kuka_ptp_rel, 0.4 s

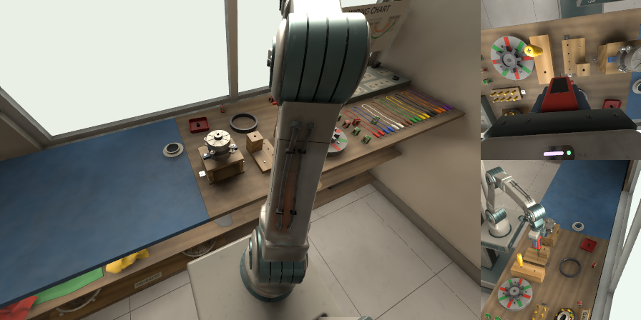R joints 24 13 -8 82 0 87 -30, 459 -242 264, -5 0 -100, 2 100 -1, 42. Torso joints 369. Camera -6 119 576, 59 -26 -76, -41 -91 0

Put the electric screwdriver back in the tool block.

PTP_REL {A1 4.40, A2 4.68, A3 -1.74, A4 -4.05, A5 0.73, A6 -0.49, A7 -6.94}
GRIP(31.7)
